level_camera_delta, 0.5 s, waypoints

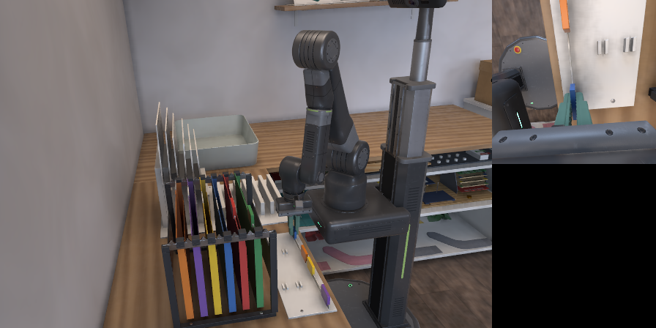R 125 738 1137, 0 100 0, -99 0 -16, 7. Base. Camera 766, -2 40 92, 100 5 0

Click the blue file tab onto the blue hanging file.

R499467495500500500493 B500500500
